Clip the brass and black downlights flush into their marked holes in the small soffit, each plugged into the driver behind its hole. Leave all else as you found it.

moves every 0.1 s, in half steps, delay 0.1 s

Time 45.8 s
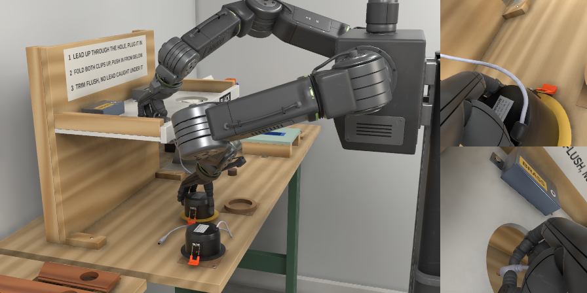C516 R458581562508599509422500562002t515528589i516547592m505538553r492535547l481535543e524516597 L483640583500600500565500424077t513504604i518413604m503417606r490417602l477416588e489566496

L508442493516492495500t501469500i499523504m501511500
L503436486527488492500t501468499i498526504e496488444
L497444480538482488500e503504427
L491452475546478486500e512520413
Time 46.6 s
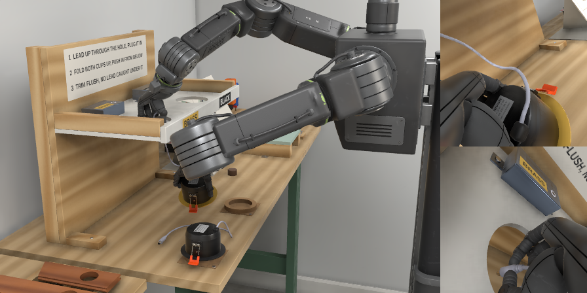C516 R458581562508599509422500562002t515528589i516547592m505538553r492535547l481535543e524516597 L482625579508592538578518440077t512503604i518411604m503417606r490417602l477417588e491569477

L482466475556474484500e550558431
L478466477556474484500
R504482502 L475466478556474484500
R504456502e508476493 L473466479556474484500
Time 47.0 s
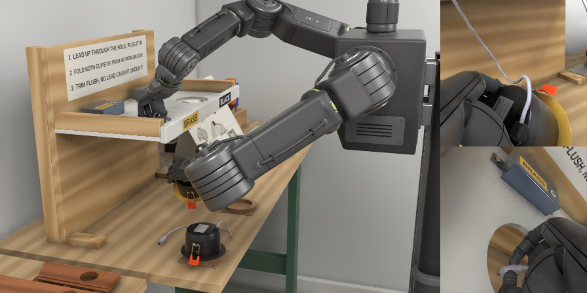C516 R458581562508599509422500562002t515528589i516547592m505538553r492535547l481535543e524516597 L478618576509575565587526459077t512503604i518411604m503417606r490417602l477417588e498577464

R500424504500498500500e516460495 L472464481556474484500t501470499m501512500
R496402507499492502500e522450498 L472464481556474484500
R489386512499484502500e523452508 L475464482556474484500
R483376518499478502500e525456513 L483466482556474484500
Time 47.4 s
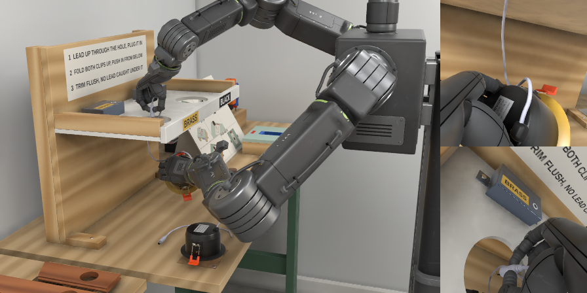C516 R457569563507599509420500561002t515528589i516547592m505538553r492535547l481535543e526511597 L473612573504551586594526480077t512503604i518411604m503417606r490417602l477417588e509588458

R475370525497472501500e520468522 L490468481556474484500
R469368529496468503500e516478522 L497470480555474482500
R455382537496464503500 L500476482546476486500
R436410548495458504500 L503484490530484491500
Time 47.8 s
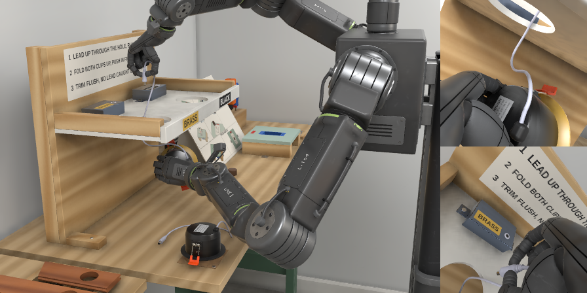C516 R452548566505599509412500547002t515528589i516547592m505538553r492535547l481535543e530504600 L470606570495523597598520500077t512503604i518411604m503417606r490417602l477417588e524602459

R423452556495456504500
R414502561495454504500e473564517 L502496501
R420548557497456505500
R433584550497460505500 Lt502471500i497524504
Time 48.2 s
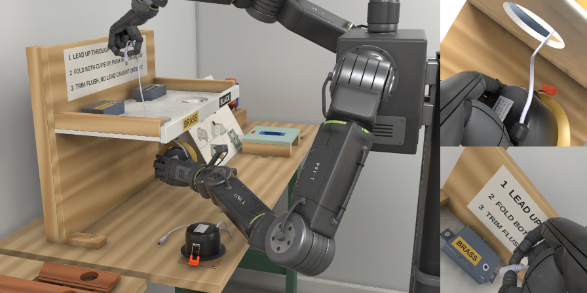C516 R439541574502600507403500524002t515528589i516547592m505538553r492535547l481535543e528508602 L470604569490514599598517507077t512503604i518411604m503417606r490417602l477417588e532608462

R454600537497468505500
R476602524497480505500
R492582511498490504500
R501552503
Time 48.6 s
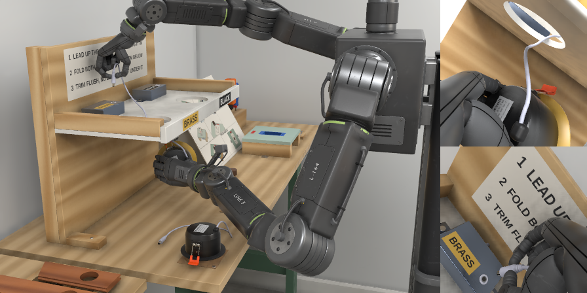C516 R431556580499600506400498508002t515528589i516547592m505538553r492535547l481535543e524519606 L470604569490514599598517507077t512504604i517411604m503417606r490417602l477417588e532608462

hold
hold
hold
hold
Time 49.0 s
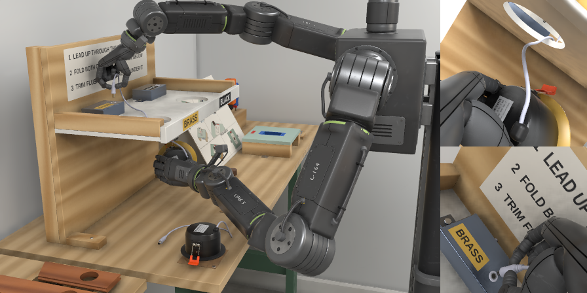C516 R431561580498600506400498507002t515528589i516547592m505538553r492535547l481535543e524523609 L470604569490514599598517507077t512504604i517411604m503417606r490417602l477417588e532608462

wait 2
R505498503 Lm502513501
hold
R507498504 Lt501471500i499525504
hold
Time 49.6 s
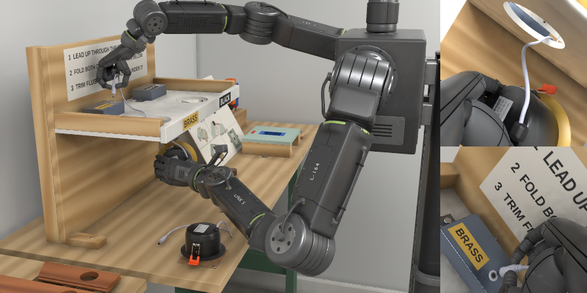C516 R431561581498600506400498507002t515528589i516547592m505538553r492535547l481535543e524523609 L470604569490514599598517507077t512504604i517411604m503417607r490417602l477417588e532608462

hold
hold
R503504499
R503508499
R503512499
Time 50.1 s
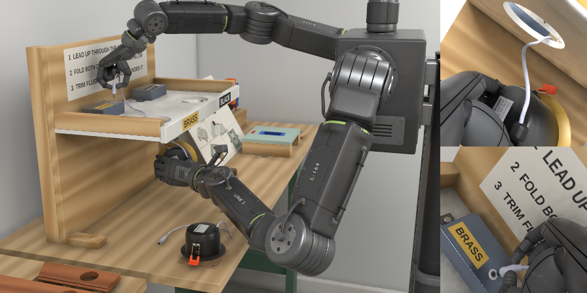C516 R431561581498600506400498507002t515528589i516547592m505538553r492535547l481535543e524523609 L470604569490514599598517507077t512504604i517412604m503417607r490417602l477417588e532608462

R503512499
R502510501
R502506501
R501504503
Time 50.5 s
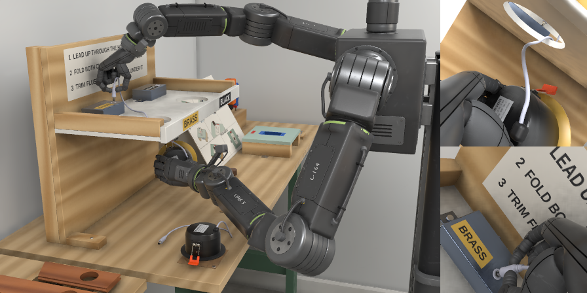C516 R431563580499600506400498507002t515528589i516547592m505538553r492535547l481535543e524524609 L470604569490514599598517507077t512504604i517412604m503417607r490417602l477417588e532608462

R501504503
hold
R503502504
R504502502
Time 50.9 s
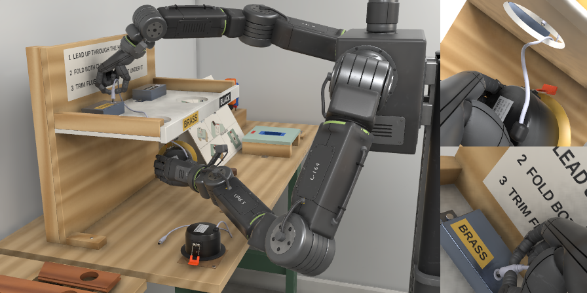C516 R430564581498600506400498507002t515528589i516547592m505538553r492535547l481535543e523524609 L470604569490514599598517507077t512504604i517412604m503417607r490417602l477417588e532608462

R504504502
R504506502
R504506500
R504506500
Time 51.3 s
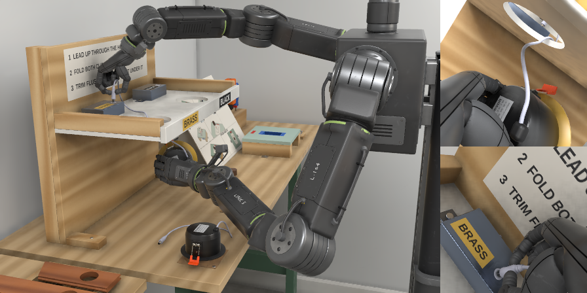C516 R430565581498600506400498507002t515528589i516546591m505538553r492535547l481535543e523525609 L470604569490514599598517507077t512504604i517412604m503417607r490417602l477417588e532608462

hold
hold
hold
hold
hold
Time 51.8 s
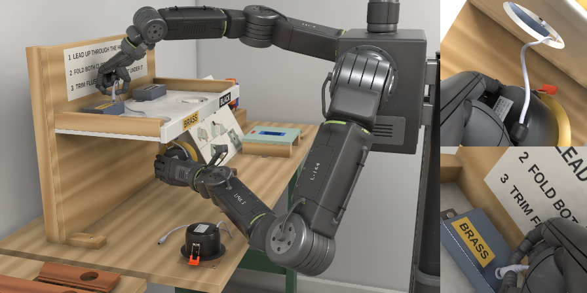C516 R430565581498600506400498507002t515528589i516546591m505538553r492535547l481535543e523525609 L470604569490514599598517507077t512504604i517412604m503417607r490417602l477417588e532608462

hold
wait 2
Rt501509497i501491495
Rt502515493i503486491m500499501r500500501l501500501
Rt503520489i504482486
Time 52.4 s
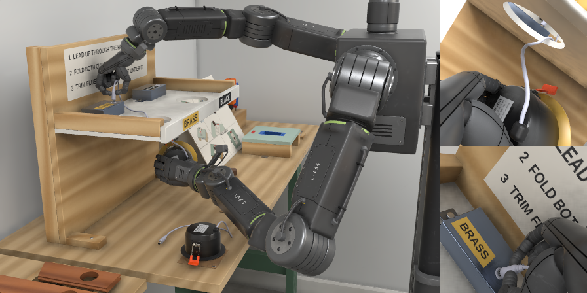C516 R430565581498600506400498507002t515528589i515546591m505538553r492535547l482535543e523525609 L470604569490514599598517507077t512504604i517412604m503417607r490417602l477417588e532608462

Rr499501500
R504506502i505481486m500500499
R504508502l500500499
R504512502
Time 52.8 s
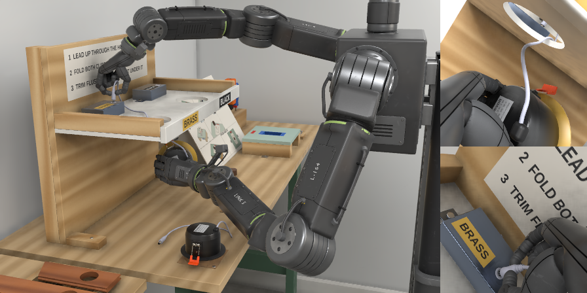C516 R430565581498600506400498507002t515528590i515547592m505538553r491536547l482535543e523525609 L470604569490514599598517507077t512504604i517412604m503417607r490417602l477417588e532608462

R504516502
R502520501e501506498
R502522501e501506498
R503522499
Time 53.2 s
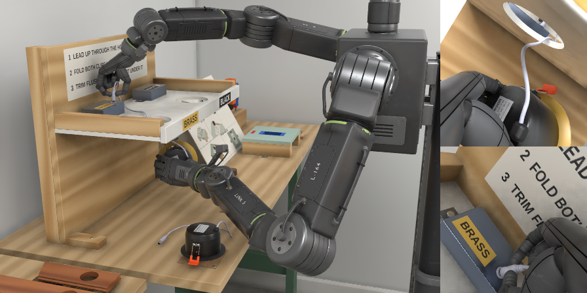C516 R430566581498600506400497507002t515528589i516547592m505538553r491536547l482535543e523525609 L470604569490514599598517507077t512504604i517412604m503417607r490417602l477417588e532608462

R502524501
R502524501
R504522502
hold
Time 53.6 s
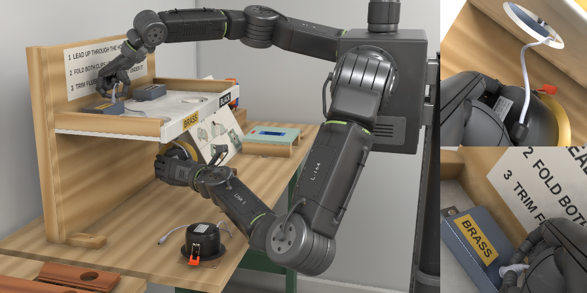C516 R430567581498600506400497507002t515528589i516547591m505538553r491536547l482535543e523525609 L470604569490514599598517507077t512504604i517412604m503417607r490417602l477417588e532608462

hold
hold
R504518500
hold
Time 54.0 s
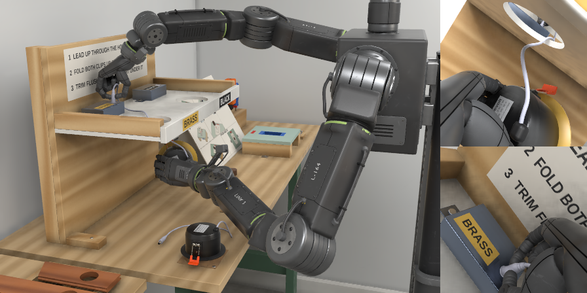C516 R430568581498600506400497507002t515528589i516547591m505538552r491536547l482535543e523525609 L470604569490514599598517507077t512504604i517412604m503417607r490417602l477417588e532608462

hold
R504508500t502518491i504483489m500500501l500500501
R502500501500500500500t500507498i501495496m500499504r500500502l500500502
Rt499495501i499509500m500499506r501497505l501498505
R503494499t499491502i498514500m500499509r501498507l501498506 Lt500471500i499526504m501513500
R504470497t499489502i498515501m500499508r500498506l500499503
R506442492499498502500i499507501m500500506r500500505l500500501
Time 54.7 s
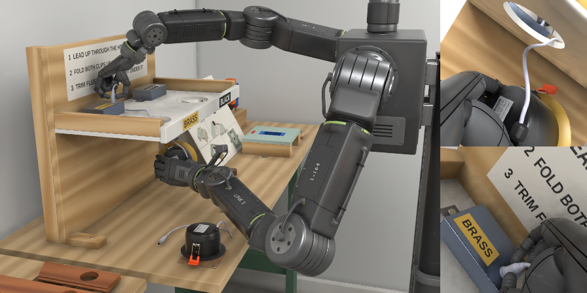C516 R430567581498600506400498507009t514524590i515554591m505537558r492534552l482533547e523525609 L470604569490514599598517507077t512504604i517412604m503417607r490417602l477417588e532608462

R517420480497494505500t500497499i500502500m500500505l500500501
R530408468495486509500t500500499r500500501
R549408454492476516500m500500499e529450540
R567414445489466521500r500500499l500500501e539450564
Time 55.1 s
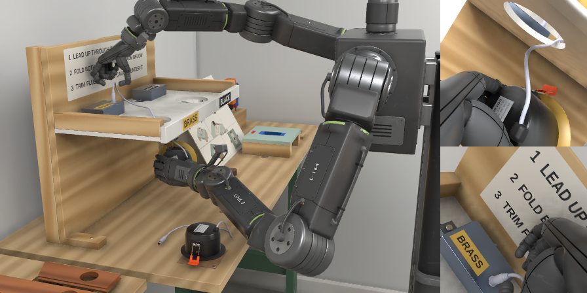C516 R431557578496600504400496504019t514518591i514561591m505536565r492534556l482533549e525521610 L470604569490514599598517507077t511504604i518412604m503417607r490417602l477417588e532608462

R590438450486458527500m500500498
R610464459482452529500
R630492472480448533500
R644512481480446534500e582532636
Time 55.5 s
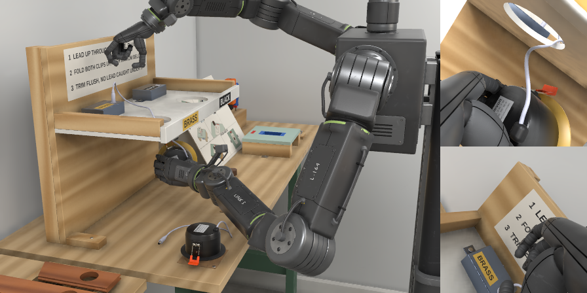C516 R443546569482598496403481484018t514518590i514561591m505537563r492534556l482533550e532514623 L470604569490514599598517507077t511504604i518412604m503417607r490417602l477417588e533608462

R650524486480444534500e587546627
R654528487478442533500e589558615
R652530486479442532500e588570603
R652532486479442532500e590574591
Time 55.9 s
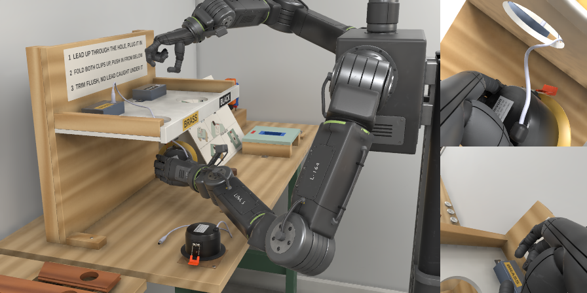C516 R465548566466591478418460459018t514518590i514561591m505536563r492534556l482533550e546519644 L470604569490514599598517507077t511504604i518412604m503417607r490417602l477417588e532608462

R650532486480442533500e590572577 Lt502471500i498526504
R643532487480446533500e589562563
R603522489485460524500e564538541
R559514491e534520520
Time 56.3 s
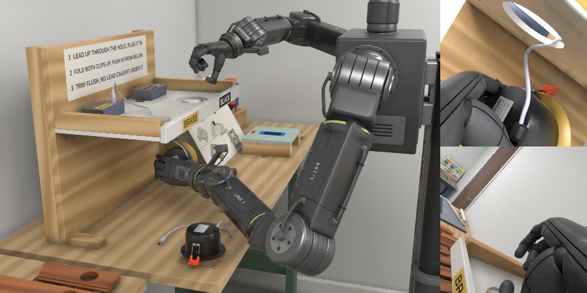C516 R489552563459581457443441443018t514518590i514561591m505536563r492534556l482533550e561531658 L470604569490514599598517507077t512504604i518411604m503417607r490417602l477417588e532608462

hold
hold
hold
hold
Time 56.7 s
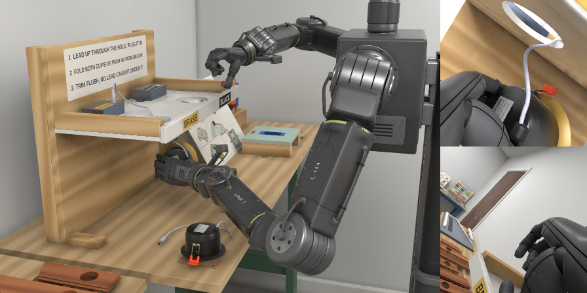C516 R496554562459576450453436440018t514518590i514561591m505536563r492534556l482533550e565534660 L470604569490514599598517507077t512504604i518411604m503417607r490417602l477417588e532608462

hold
hold
R502500496
hold
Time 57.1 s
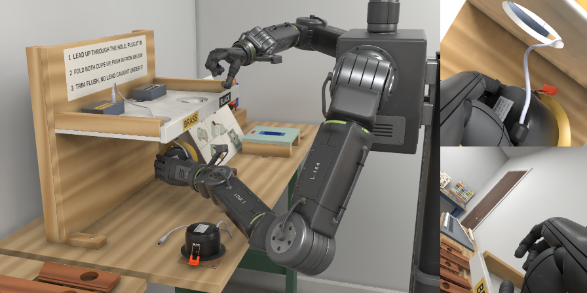C516 R496554562460577450453436440018t514518590i514561591m505536563r492534556l482533550e565534660 L470604569490514599598517507077t512504604i518411604m503417607r490417602l477417588e532608462

hold
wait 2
Rt500499501i500502501
Rt500491508i499511504m499504510r500499504l500499501
Rt500476512i500531505m498522529r498508525l501500513
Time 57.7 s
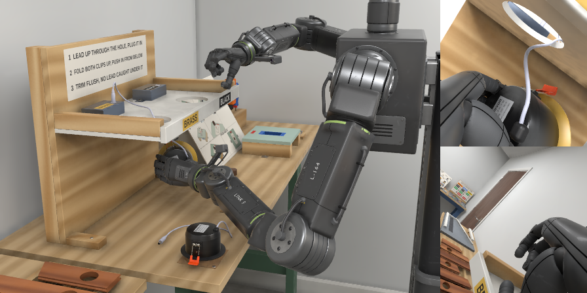C516 R496554562460577450453436440020t514517591i514562592m505537563r492534556l482533550e565534660 L470604569490514599598517507077t512504604i518411604m503417607r490417602l477417588e532608462

Rt500462504i503540499m498555532r497539541l497517534
Rt498461490i505534493m499566516r494569528l493553532
Rt499474487i504519493m500548500r499567505l491570505
Rm500522494r502540491l494552487
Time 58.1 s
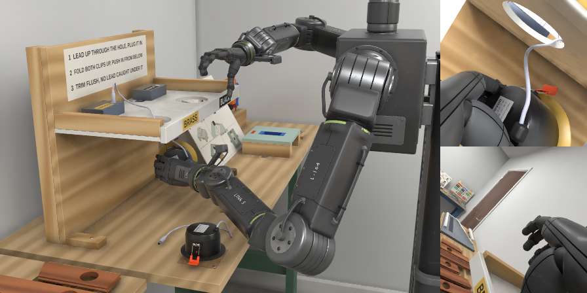C516 R495554562460577450453436440081t513478597i517606592m503596597r487585598l477567590e565534660 L470604569490514599598517507077t512504604i518411604m503417607r490417602l477417588e532608462

Rt500493494m500509496r502515492l499523483
Rm500505497r501505497l501507492 Lt503471500i497526504m501512500
R506518497495502504500t500506505i500494505m500495505r500494505l503492507
R511548497486506513500t500511509i500488509m500488509r500489509l502489510
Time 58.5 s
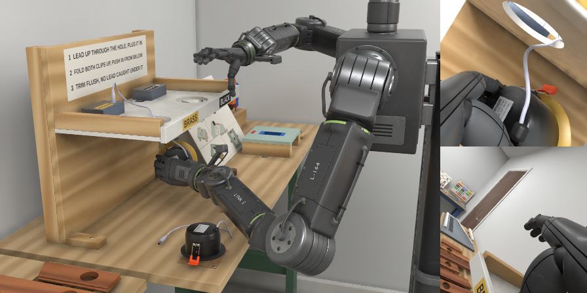C516 R496554562460577450453436440081t513469590i518610590m503610591r489610588l474604572e565534660 L470604569490514599598517507077t513504604i517411604m503417607r490417602l477417588e532608462

R515576497477512522500t500511508i500487509m500488509r500488509
R517594498472516528500t500508505i500487509m500487508r500488508l501491507
R519604499470518532500i500488507m500487506r500487506l501490507
R520610497469520533500t500504502i500487505m500487503r500487504l500490506 Lt500470500i499526504
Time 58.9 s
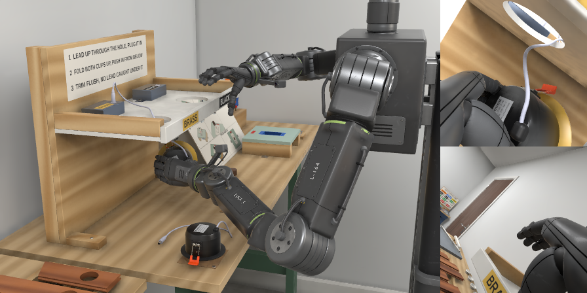C516 R497565561449565444458424451081t513481599i518595602m503594603r489595600l476590584e568557660 L470604569490514599598517507077t514504604i516411604m503417607r490417602l477417588e532608462

R520616497467522532500t500505502i500492502m500490501r500489501l500496502
R518618500467524532500t500507504i500497501m500495500r500494500l500501500
R510616512469528529500t500507503i500497500m500497500l500502499
R499608524470532523500t500510503l500498501 Lt499470500i500525504
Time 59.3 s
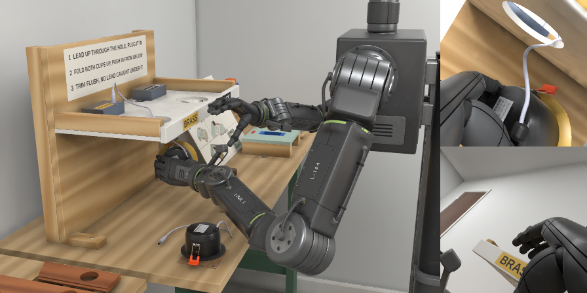C516 R499582561432543440469410470081t513488602i518585605m503583605r489582602l476585587e586594647 L470604569490514599598517507077t513504604i516412604m503417607r490417602l477417588e532608462

R483592541472538515500t500505501i500496500m500498500l500498501
R470574557475542505500t500501501i500499500m500500501l500500501 Li499526504
R454554573477546497500t500503500m500501500l500499501
R443538585479548489500
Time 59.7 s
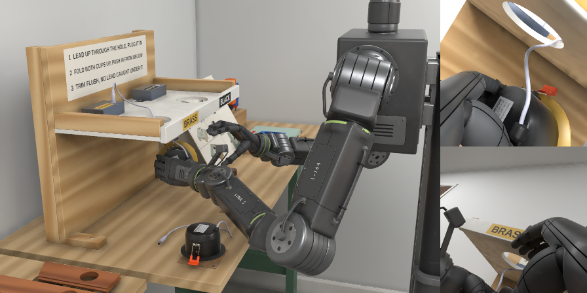C516 R496596568418529450472404491075t513493604i518581605m503581606r489582602l476584588e604612622 L470604569490514599598517507077t511504604i517412604m503417607r490417602l477417588e532608462

R436528595479550484500
R439520590482546483500
R460512563488532489500m500499500
R480504533
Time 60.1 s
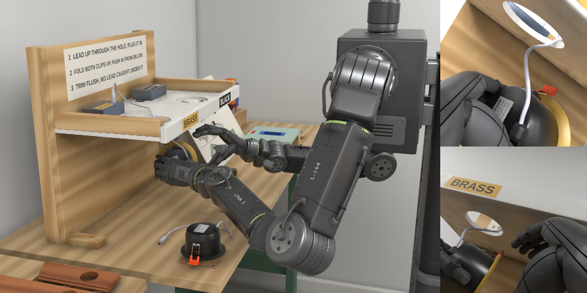C516 R485601583410531469465407509072t513497604i518581605m503582605r489582602l476582589e606617608 L470604569490514599598517507077t511504604i517412604m503417607r490417602l477417588e532608462

hold
hold
hold
hold
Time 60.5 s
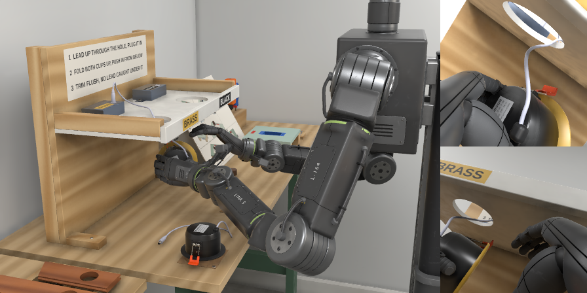C516 R484601586409532472464408512071t513497604i518581605m503581605r489582602l476582589e604618605 L470604569490514599598517507077t511504604i517412604m503417607r490417602l477417588e532608462

hold
R501498498 Lt502470500i498527504
R500496500
hold
Li498525504
hold
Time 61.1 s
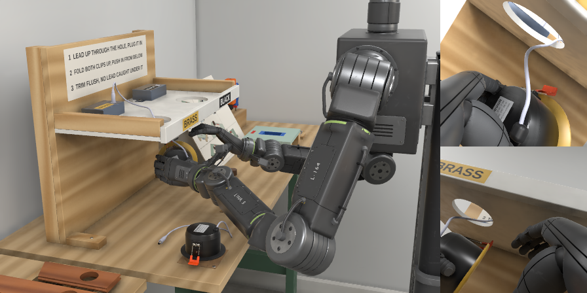C516 R483601586409532472464408513071t513497604i518581605m503581605r489582602l476582589e604618604 L470604569490514599598517507077t512504604i517411604m503417607r490417602l477417588e532608462

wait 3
Re496498512
Re497498519
Re497496523
Re496496525
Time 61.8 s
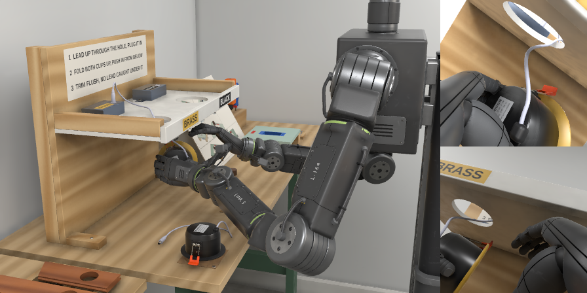C516 R483601586409532472464408513071t513497604i518581605m503581605r489582602l476582589e604618606 L470604569490514599598517507077t512504604i517411604m503417607r490417602l477417588e532608462

Re496494525
Re494492528
Re492490532
R501498498e490488540
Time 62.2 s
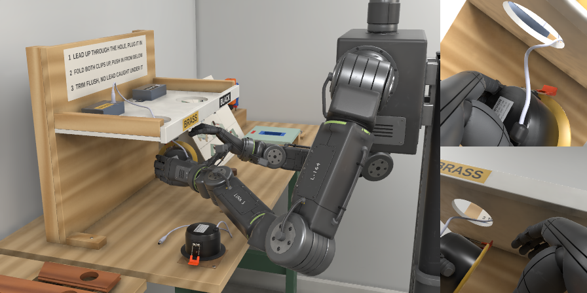C516 R483601586409532472464408512071t513497604i518581605m503581605r489582602l476582589e604617610 L470604569490514599598517507077t512504604i517411604m503417607r490417602l477417588e532608462

Re486484552
Re481476569
Re471464589
R503500499t500501500i500499500m500499500r500498500l500499501e460454601
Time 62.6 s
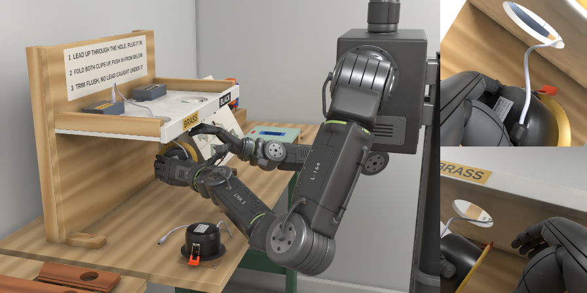C516 R483601586409531472464407513071t513497604i518581605m503581605r489582602l476582589e602615617 L470604569490514599598517507077t512504604i517411604m503417607r490417602l477417588e532608462

R502502488501512498500e469478549
R501502469503526495500e485512476
R500500453504538493500
R499498443506542492500
